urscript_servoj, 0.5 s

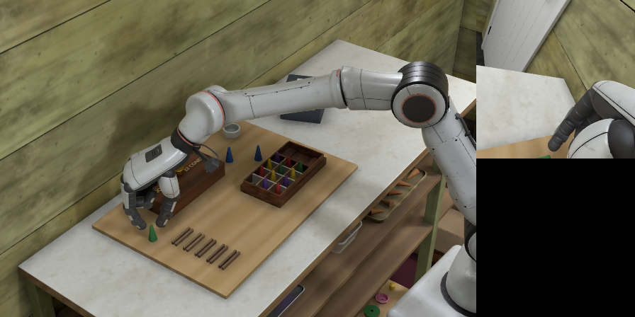R joints -30 25 82 12 44 -48, 640 424 65, 2 3 -100, 60 80 4, 6, tips 21 46 176, 22 87 178, 9 61 106, -14 57 94, -30 56 84. Torso joints 304. Camera -393 1241 1182, 55 -59 -59, -74 -68 -2
servoj([-0.5248, 0.4344, 1.4326, 0.2094, 0.7747, -0.8442])
rq_move(243)
set_thumb([0.021, 0.046, 0.176])
set_index([0.022, 0.087, 0.178])
set_middle([0.009, 0.061, 0.106])
set_ring([-0.014, 0.057, 0.094])
set_little([-0.030, 0.056, 0.084])
set_torso([0.304])

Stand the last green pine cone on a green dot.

servoj([-0.5247, 0.4340, 1.4461, 0.2212, 0.7595, -0.8499])
rq_move(244)
set_thumb([0.021, 0.047, 0.176])
